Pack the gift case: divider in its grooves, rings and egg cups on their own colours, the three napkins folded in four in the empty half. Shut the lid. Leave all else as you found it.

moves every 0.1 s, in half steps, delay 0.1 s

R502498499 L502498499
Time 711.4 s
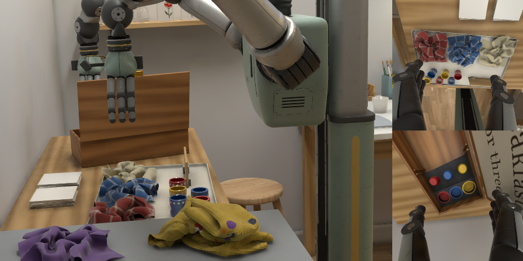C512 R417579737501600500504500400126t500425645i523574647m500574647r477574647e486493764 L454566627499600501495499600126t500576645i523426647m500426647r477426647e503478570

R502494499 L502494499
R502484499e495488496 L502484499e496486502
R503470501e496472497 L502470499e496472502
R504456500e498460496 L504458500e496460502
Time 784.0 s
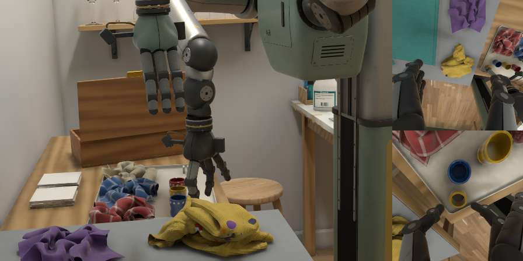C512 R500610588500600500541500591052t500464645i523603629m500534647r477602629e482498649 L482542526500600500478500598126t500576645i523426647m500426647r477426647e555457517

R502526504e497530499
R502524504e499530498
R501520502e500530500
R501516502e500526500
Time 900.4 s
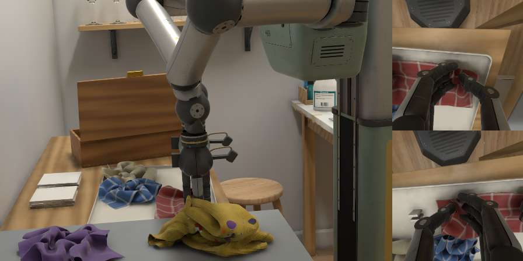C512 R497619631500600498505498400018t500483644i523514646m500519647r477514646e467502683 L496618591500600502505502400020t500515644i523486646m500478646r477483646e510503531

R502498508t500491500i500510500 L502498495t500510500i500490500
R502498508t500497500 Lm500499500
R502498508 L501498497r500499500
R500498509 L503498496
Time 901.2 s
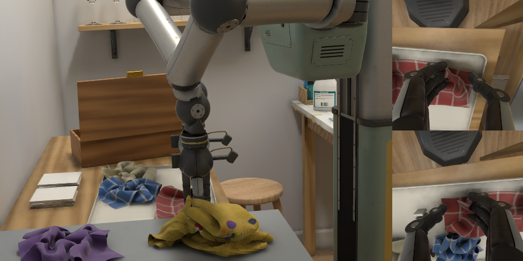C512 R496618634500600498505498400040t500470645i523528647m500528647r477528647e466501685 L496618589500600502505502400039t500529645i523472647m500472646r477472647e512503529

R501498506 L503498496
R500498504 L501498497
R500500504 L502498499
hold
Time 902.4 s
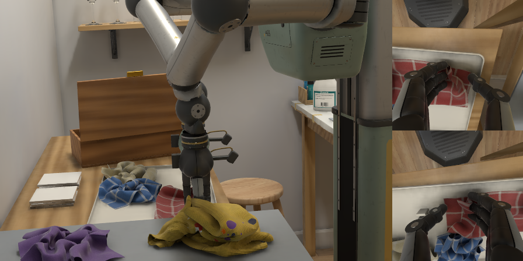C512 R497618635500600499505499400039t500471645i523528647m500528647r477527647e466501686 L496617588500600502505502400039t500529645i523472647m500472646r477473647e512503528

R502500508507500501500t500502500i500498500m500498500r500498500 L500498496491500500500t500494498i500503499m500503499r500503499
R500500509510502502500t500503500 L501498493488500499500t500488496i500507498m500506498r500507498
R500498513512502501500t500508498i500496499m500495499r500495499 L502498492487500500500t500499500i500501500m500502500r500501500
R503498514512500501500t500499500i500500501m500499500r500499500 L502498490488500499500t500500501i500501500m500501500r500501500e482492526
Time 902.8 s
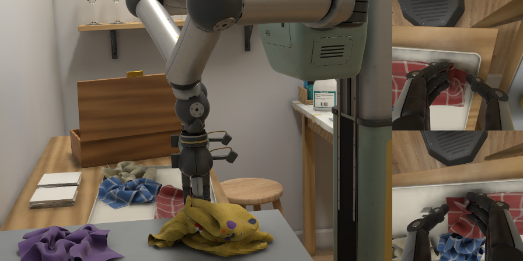C512 R496619637499600505504505400032t500475644i523525646m500525647r477524647e467501683 L496617586500600496505496400029t500523643i523477646m500477646r477477646e510502532

R502498517509500500500t500505499i500497499m500497499r500497499e505494484 L502498490491500500500t500505502i500498501m500499501r500498501
R501500518506500499500t500497501i500500501m500500501r500501500 L501498488494500501500e497502504
R500498521 L501500486t500502501e505512493
R501498522 L500498484e513514482
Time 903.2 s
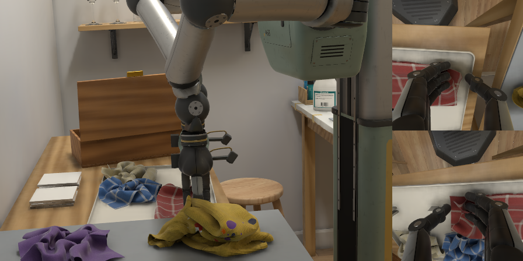C512 R496618640500599512504512401027t500478644i523523646m500523646r477521646e468500680 L496617584500599489505489401029t500524644i523477646m500477646r477478646e507501535

R501494522 L499494485e513514482
R503488519 L501490488
R501480515501500502500 L502480490
R501468511 L500470496
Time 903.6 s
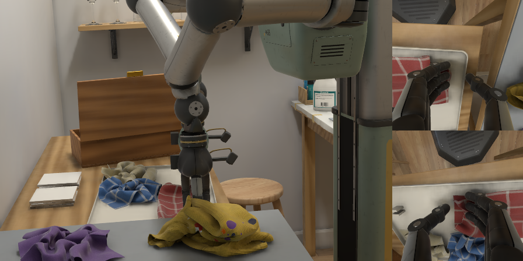C512 R496617644500599512504512401030t500476645i523523647m500523647r477522646e467498684 L496617580500599489505489401030t500525645i523477646m500477647r477477646e510503531

R501460506 L500462500
R497454504497500499500 L498456501
R492452502496500500500 L496452500502500499500
R485448501491500500500 L492446502508500498500
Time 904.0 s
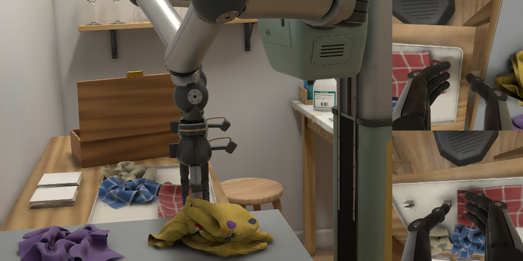C512 R496609646499599511504512401030t500476645i523523647m500523647r477522646e467492688 L495609579500599489505489401030t500525645i523477647m500477647r477477646e512498529

R479446500488500499500 L490444503512500501500
R477448499487500498500e506460558 L488448504514500501500
R478456498488500499500 L490454503513500500500
R483466498491500500500 L492464502509500500500
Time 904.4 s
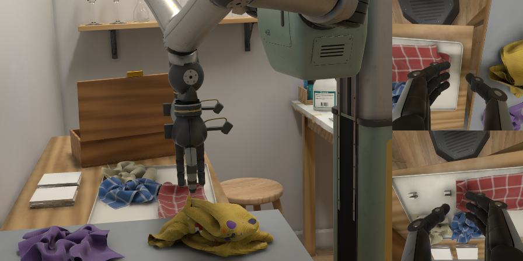C512 R491598645500600504504504400030t500476645i523523647m500523647r477522646e468484698 L493598580500600497505497400030t500525645i523477647m500477647r477477646e519492523

R490480498493500499500 L494478501507500501500
R494490501 L496490502
R499496503
hold
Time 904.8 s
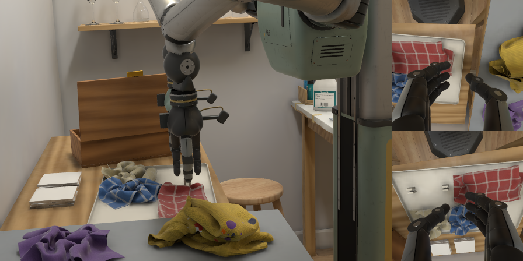C512 R488593645500600498504498400030t500476645i523523647m500523647r477522646e469481705 L491592580500600503505503400030t500525645i523477647m500477647r477477646e523490519

hold
L506502506e493496508
L508508511
L511514521
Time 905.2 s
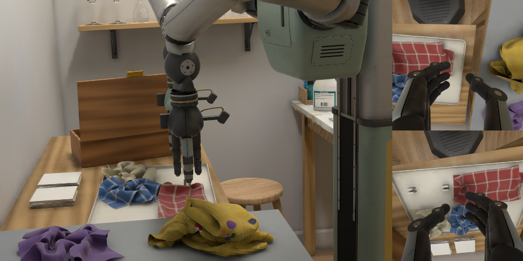C512 R489593645500600498504498400030t500476645i523523647m500523647r477522646e469481705 L492593581500600503505503400030t500525645i523477647m500477647r477477646e523489520

L515522528
L519530535
L523536542
L522536545
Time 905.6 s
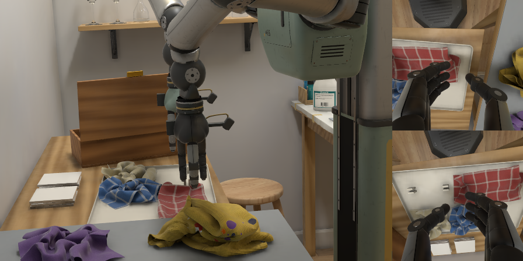C512 R488593645500600498504498400030t500476645i523523647m500523647r477522646e469481705 L495599587500600503505503400030t500525645i523477647m500477647r477477646e518492523

L521534543
L521532539
L520526533
L514518522
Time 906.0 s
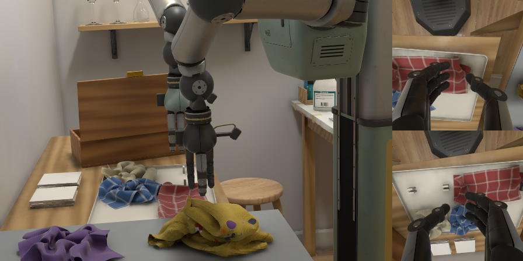C512 R488593645500600498504498400030t500476645i523523647m500523647r477522646e469481705 L499606596500600503505503400030t500525645i523477647m500477647r477477646e511499530

L508510514
L505504509
hold
hold
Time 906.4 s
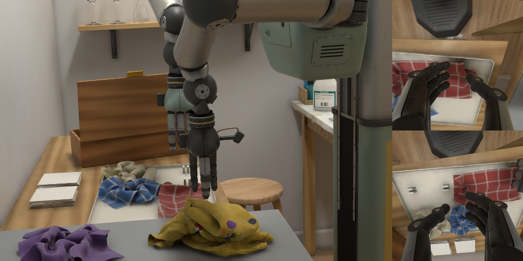C512 R488593645500600498504498400030t500476645i523523647m500523647r477522646e469481705 L500609599500600503505503400030t500525645i523477647m500477647r477477646e508501533

hold
Lt500502501i500496501m500497501r500495501
Lt500514504i500483503m500485503r500483503
Lt500529505i500455501m500467504r500455501
Lt500544501i500432487m500461501r500433487
Lt500538497i500439480m500463497r500439480
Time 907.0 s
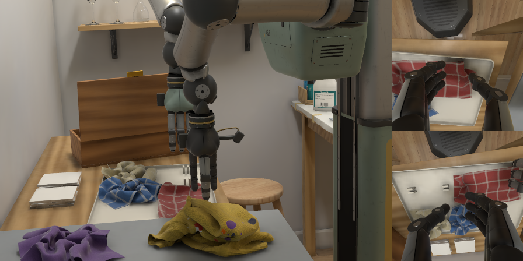C512 R488593645500600498504498400030t500476645i523523647m500523647r477522646e469481705 L500609599500600503505503400054t500535648i523460650m500463650r477460650e508501533

Lt500527495
Li500484489r500483489
Lt500508497i500493495r500493495
Li500497498
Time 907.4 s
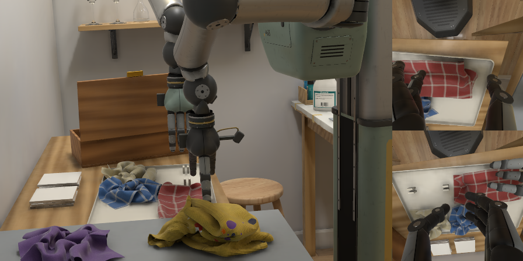C512 R488593645500600498504498400030t500476645i523523647m500523647r477522646e469481705 L500609599500600503505503400126t500572647i523401632m500428648r477401631e508501533

Lt500499499i500498499m500503499r500499499
L502500499t500494499m500506499
Lt500491500m500509500
Lt500490500m500510500
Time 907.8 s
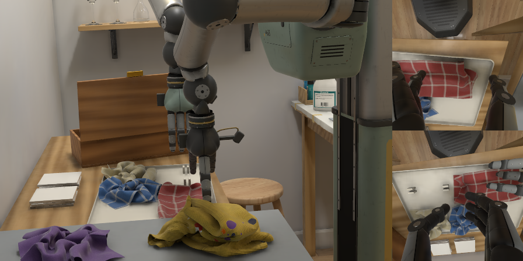C512 R488593645500600498504498400030t500476645i523523647m500523647r477522646e469481705 L500609599500600503505503400124t500572645i523397629m500430647r477398629e508501533

Lt500490500m500510500
Lt500492500m500511500
Lt500493500m500511500
Lt500494500m500511500
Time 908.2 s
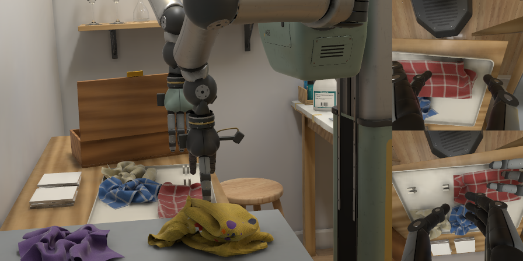C512 R488593645500600498504498400030t500476645i523523647m500523647r477522646e469481705 L500609599500600503505503400101t500561646i523398630m500442647r477398629e509502533

Lt500494500m500511500
Lt500493499m500511500
Lt500492499m500511500
Lt500492500m500512500
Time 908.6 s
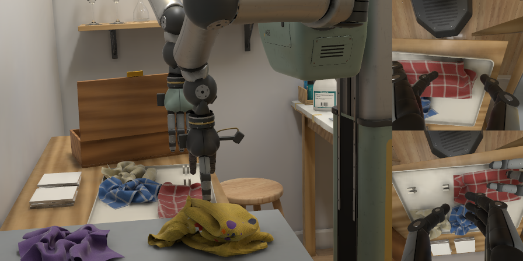C512 R488593645500600498504498400030t500476645i523523647m500523647r477522646e469481705 L500609599500600503505503400081t500554646i523398630m500455647r477398629e509502533

Lt500491500m500512500
Lt500491500m500512500
Lt500491500m500505500
Lt500491500m500505500
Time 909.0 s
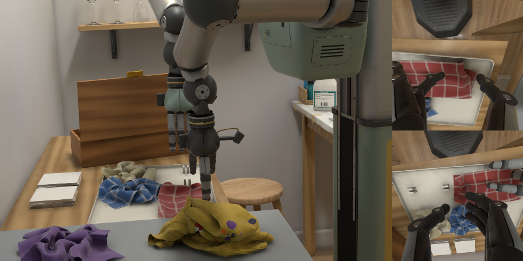C512 R488593645500600498504498400030t500476645i523523647m500523647r477522646e469481705 L500609599500600503505503400059t500545645i523398630m500469647r477398629e509502533

Lt500490500m500504500
Lt500489500
Lt500489500
Lt500496499i500500499m500507498r500501501
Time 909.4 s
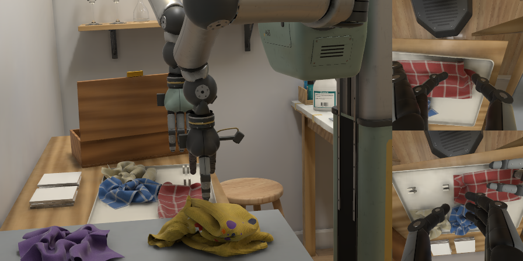C512 R488593645500600498504498400030t500476645i523523647m500523647r477522646e469481705 L500609599500600503505503400043t500535645i523398630m500474647r477398629e509502533

Li500499499m500500499r500499500
Lt500497500m500499500
hold
Li500497497
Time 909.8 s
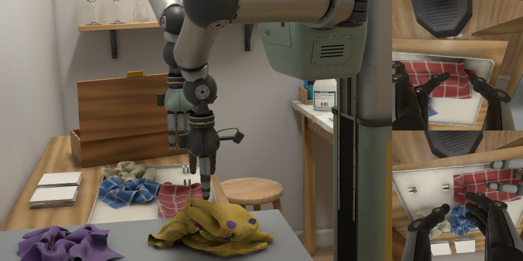C512 R488593645500600498504498400030t500476645i523523647m500523647r477522646e469481705 L500609599500600503505503400036t500530645i523400632m500477646r477397629e509502533

L501500502t500498500
hold
L503500501i500496497
L503502501
L503502501i500497498
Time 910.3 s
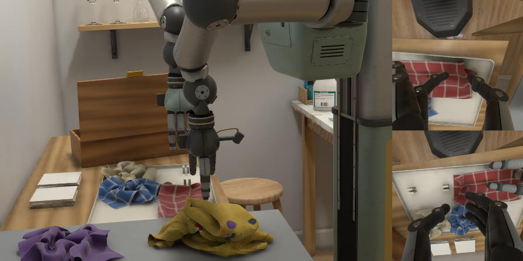C512 R488593645500600498504498400030t500476645i523523647m500523647r477522646e469481705 L500609599500600503505503400034t500527645i523400631m500475647r477398630e508502533

L503502501
hold
L501502502
L501502502
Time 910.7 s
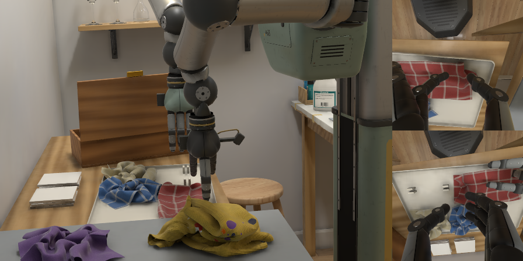C512 R488593645500600498504498400030t500476645i523523647m500523647r477522646e469481705 L501610599500600503505503400034t500527645i523397629m500475647r477398630e508502533

L503502501
L502502499
L502502499e497496506
L503502501e497496504
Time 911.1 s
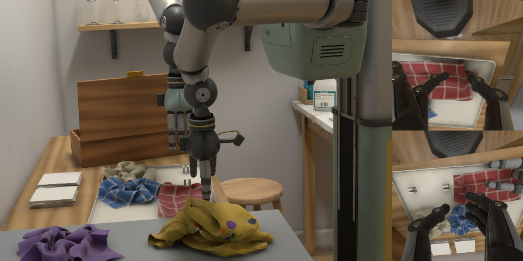C512 R488593645500600498504498400030t500476645i523523647m500523647r477522646e469481705 L500610599500600503505503400034t500527645i523398630m500475647r477398630e508503533

hold
L503502501
hold
L503502501
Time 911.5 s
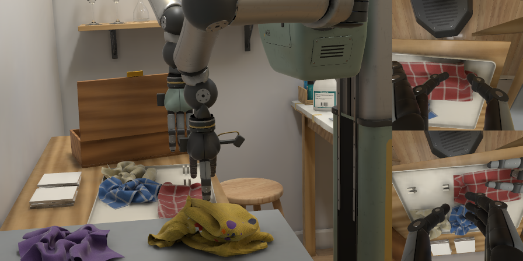C512 R488593645500600498504498400030t500476645i523523647m500523647r477522646e469481705 L501611599500600503505503400034t500527645i523398630m500475647r477398630e508502534

L501502502
L501502502
L503502501
hold
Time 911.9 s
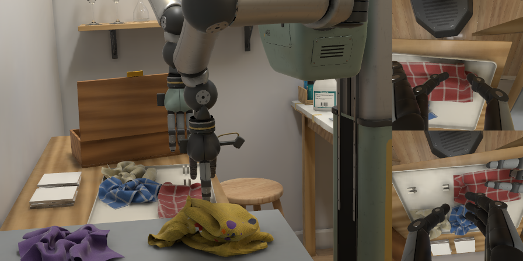C512 R488593645500600498504498400030t500476645i523523647m500523647r477522646e469481705 L500612599500600503505503400034t500527645i523398630m500475647r477398630e508503534

hold
L503500501
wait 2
L500500500
hold
